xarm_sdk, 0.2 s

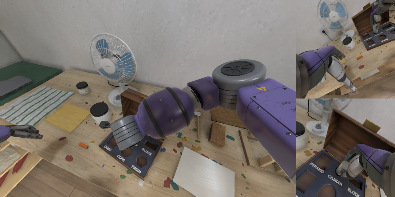R 406 50 220, 6 13 -99, 91 -42 0, 25, tips 16 26 124, 24 66 125, 7 65 125, -10 43 56. L 272 389 325, 0 0 -100, -96 29 0, 96, tips 15 12 123, 21 -106 124, 4 -106 125, -13 -107 122. Base. Head 0 43. Camera 142 0 671, 73 0 -68, 0 -100 0
right.set_servo_cartesian([406.1, 50.3, 220.2, 179.9, -8.3, 65.4])
right.set_gripper_position(220)
right.move_thumb(15.9, 25.6, 124.4)
right.move_index(23.8, 66.0, 125.3)
right.move_middle(6.6, 64.9, 125.2)
right.move_ring(-10.1, 43.1, 55.6)
left.set_servo_cartesian([271.8, 389.0, 324.8, -179.9, 0.0, -107.1])
left.set_gripper_position(850)
left.move_thumb(15.1, 12.0, 123.1)
left.move_index(21.1, -105.7, 124.2)
left.move_middle(4.0, -106.2, 125.3)
left.move_ring(-12.5, -106.9, 121.6)
base.move(0.0, 0.0, 0.0)
head.move(0.1, 43.1)

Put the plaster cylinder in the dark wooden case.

right.set_servo_cartesian([406.1, 50.3, 216.3, 179.9, -8.4, 65.4])
right.set_gripper_position(91)
right.move_thumb(16.5, 40.6, 120.2)
right.move_index(22.6, 58.6, 123.3)
right.move_middle(6.3, 58.8, 122.9)
right.move_ring(-10.1, 42.9, 55.8)
base.move(0.1, -0.2, 0.0)
